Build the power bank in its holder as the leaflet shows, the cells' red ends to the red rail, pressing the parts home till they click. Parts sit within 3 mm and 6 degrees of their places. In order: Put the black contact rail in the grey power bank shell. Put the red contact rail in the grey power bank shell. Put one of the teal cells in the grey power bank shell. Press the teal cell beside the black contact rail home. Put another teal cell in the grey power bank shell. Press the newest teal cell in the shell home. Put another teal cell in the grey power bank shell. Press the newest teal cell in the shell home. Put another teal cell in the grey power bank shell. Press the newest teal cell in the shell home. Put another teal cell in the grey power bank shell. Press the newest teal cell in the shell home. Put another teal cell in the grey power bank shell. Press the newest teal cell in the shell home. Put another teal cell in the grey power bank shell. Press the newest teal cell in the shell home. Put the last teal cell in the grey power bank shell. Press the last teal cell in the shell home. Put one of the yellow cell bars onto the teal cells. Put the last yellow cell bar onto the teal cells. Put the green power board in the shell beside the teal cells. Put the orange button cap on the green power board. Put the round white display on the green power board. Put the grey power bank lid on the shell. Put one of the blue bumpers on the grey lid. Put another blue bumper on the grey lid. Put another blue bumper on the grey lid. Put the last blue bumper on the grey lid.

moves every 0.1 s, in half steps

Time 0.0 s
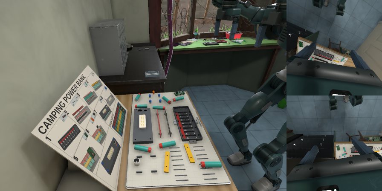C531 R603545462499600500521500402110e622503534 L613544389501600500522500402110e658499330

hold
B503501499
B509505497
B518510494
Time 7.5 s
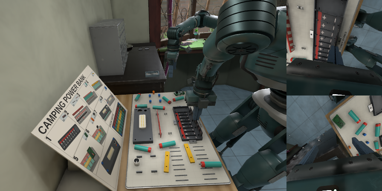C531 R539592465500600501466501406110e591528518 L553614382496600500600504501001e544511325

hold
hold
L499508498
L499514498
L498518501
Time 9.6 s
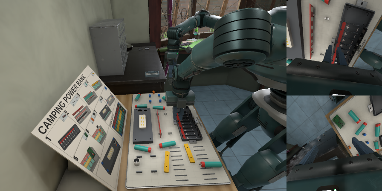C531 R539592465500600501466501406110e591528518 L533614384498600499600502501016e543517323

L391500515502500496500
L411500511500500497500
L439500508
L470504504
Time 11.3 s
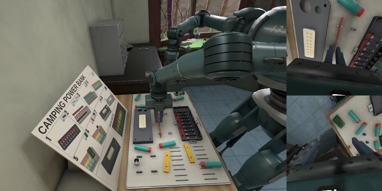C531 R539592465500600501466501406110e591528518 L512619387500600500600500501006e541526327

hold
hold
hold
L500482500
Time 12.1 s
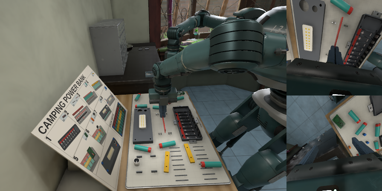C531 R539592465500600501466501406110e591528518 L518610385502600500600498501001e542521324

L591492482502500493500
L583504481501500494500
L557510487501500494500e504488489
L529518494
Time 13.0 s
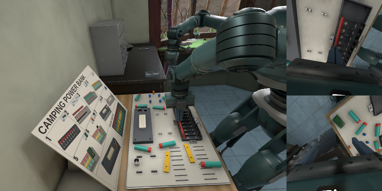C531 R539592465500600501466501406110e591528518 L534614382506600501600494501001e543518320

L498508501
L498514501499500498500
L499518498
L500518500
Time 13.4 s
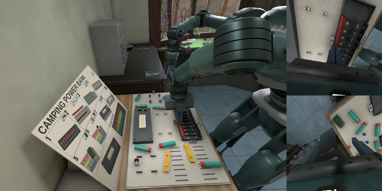C531 R539592465500600501466501406110e591528518 L534617382507600500600493501001e543520320

L500512500
hold
hold
L500500500500500500510
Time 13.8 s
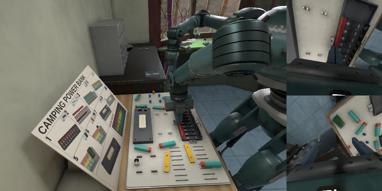C531 R539592465500600501466501406110e591528518 L534618382507600500600493501002e542521321

L500500500500500500508
hold
L500500500
L500498500
L500488500
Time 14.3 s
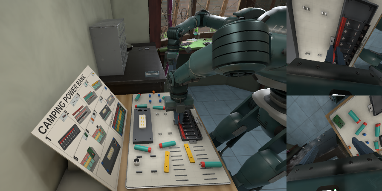C531 R539592465500600501466501406110e591528518 L534618382507600500600493501009e542521321

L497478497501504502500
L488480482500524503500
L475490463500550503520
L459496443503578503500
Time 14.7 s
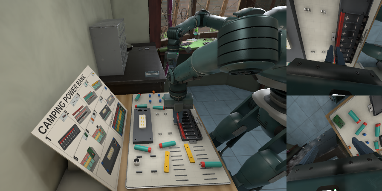C531 R539592465500600501466501406110e591528518 L531614378505600499598495482011e543519317

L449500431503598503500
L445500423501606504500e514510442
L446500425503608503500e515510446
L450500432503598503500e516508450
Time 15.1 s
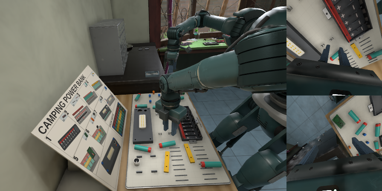C531 R539592465500600501466501406110e591529518 L520614363502600499559498420029e546521304

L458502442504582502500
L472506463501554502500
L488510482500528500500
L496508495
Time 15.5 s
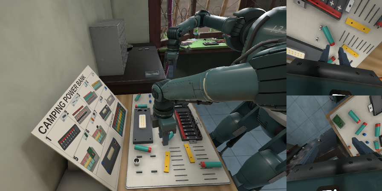C531 R539592465500600501466501406110e591529518 L514615354502600500521500402029e548524298

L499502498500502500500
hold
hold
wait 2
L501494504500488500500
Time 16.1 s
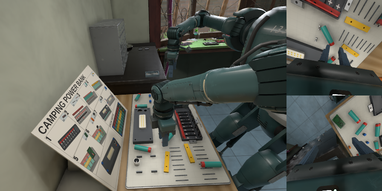C531 R539592465500600501466501406110e591529518 L514616354502600500520500402029e548524298

L505490509500472500500
L510492515500450500500
L512498518500432500500
L511500520500430500500e494490518
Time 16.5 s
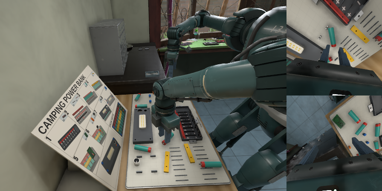C531 R539592465500600501466501406110e591528518 L516614357501600500552499414029e548523299

L510500518500440500500e495486517
L506504511500462500500
L503510503500482500500
L501510502
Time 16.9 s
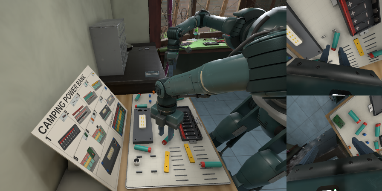C531 R539592465500600501466501406110e591528518 L517615359501600500575499434029e547522302

hold
hold
hold
L499508498
L497518497
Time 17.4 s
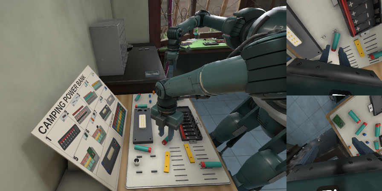C531 R539592465500600501466501406110e591528518 L517616359501600500575499434029e547522302

L499524496
L502522499
L500512500497500500500
hold
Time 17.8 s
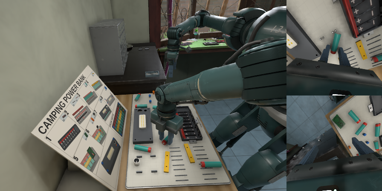C531 R539592465500600501466501406110e591528518 L517620359501600500575499434029e546525303

L500500500
hold
L500500500500500500471
hold
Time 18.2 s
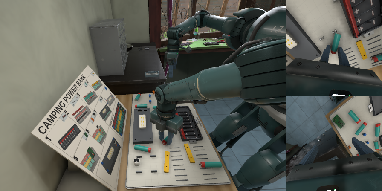C531 R539592465500600501466501406110e591528518 L517620359501600499575499434021e546525303

hold
hold
hold
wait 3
L500482500
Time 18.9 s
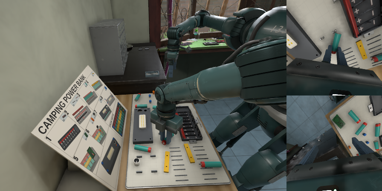C531 R539592465500600501466501406110e591528518 L517620359501600499575498434017e546525303

L503464500500502500500
L515458503501516502500
L536464506500536500500
L561478512500564500500
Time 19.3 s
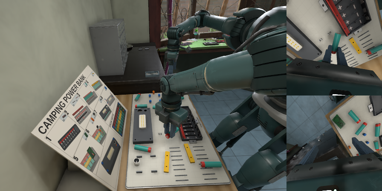C531 R539592465500600501466501406110e591528518 L522612360500600499561499421017e548520301

L580494515500586500500e506486492
L582500515502588499500e505486496
L573502513500576497500
L545506507499548498500
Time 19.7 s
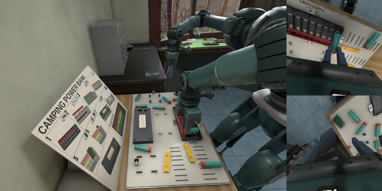C531 R539592465500600501466501406110e591528518 L538612363501600500506499400017e549517300

L519512505500522500500
L507510502500508500500
L503504500500502500500
hold
hold
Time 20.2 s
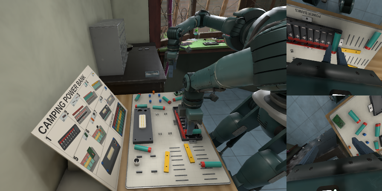C531 R539592465500600501466501406110e591528518 L540614363501600499500499400017e548518300

L497504500
L497510500500498500500
L499518498
L500520500
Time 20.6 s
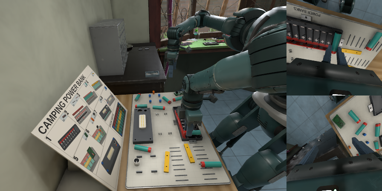C531 R539592465500600501466501406110e591528518 L539616363501600499501499400017e548519301

L500520500
L500516500500500500510
L500510500500500500505
hold
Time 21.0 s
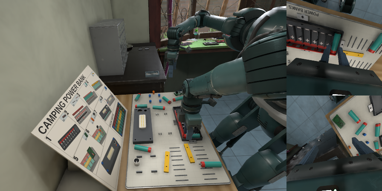C531 R539592465500600501466501406110e591528518 L540619363501600499501499400022e547522301

hold
L500498500
L500492500
L500486500500500500492
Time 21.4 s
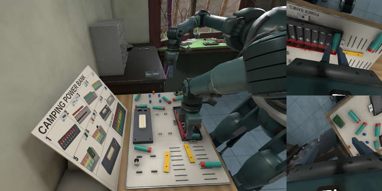C531 R539592465500600501466501406110e591528518 L540619363501600499501499400022e547521301

L500488500
L500492500499500498494
hold
L500502500
